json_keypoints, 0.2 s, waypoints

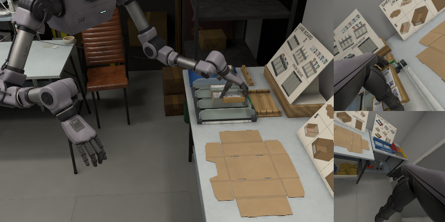R 468 -407 270, 0 0 -100, 100 0 0, 96, tips 15 -12 123, 26 105 124, 5 106 125, -16 106 122, -40 102 103. L 592 387 117, 0 0 -100, -77 -64 0, 96, tips 14 15 122, 26 -106 124, 5 -106 126, -16 -105 121, -38 -95 107. Base. Camera 1181 -862 1016, -51 62 -59, 78 62 -2
{"right": {"points": [468.1, -406.7, 390.3, 410.1, -407.0, 270.3, 526.1, -406.9, 270.4], "thumb": [15.0, -12.1, 123.1], "index": [25.9, 105.4, 124.4], "middle": [5.0, 106.3, 125.3], "ring": [-16.1, 106.2, 121.7], "little": [-39.7, 102.0, 103.2]}, "left": {"points": [591.7, 387.4, 237.4, 547.7, 350.1, 117.2, 636.5, 424.7, 117.5], "thumb": [14.4, 15.1, 121.9], "index": [26.0, -105.7, 123.7], "middle": [5.0, -105.6, 125.8], "ring": [-16.0, -105.5, 121.1], "little": [-38.2, -95.1, 106.7]}, "base": [0.0, 0.0, 0.000]}

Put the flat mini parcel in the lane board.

{"right": {"points": [467.6, -406.4, 389.7, 409.6, -406.4, 269.8, 525.6, -406.4, 269.7]}, "left": {"points": [603.3, 378.7, 238.1, 561.7, 343.1, 117.7, 646.8, 414.7, 118.5], "thumb": [15.7, -15.0, 127.8], "index": [24.9, -86.1, 127.6], "middle": [5.0, -99.5, 126.5], "ring": [-16.0, -101.2, 122.1], "little": [-38.2, -95.4, 106.6]}, "base": [0.1, 0.0, 0.000]}
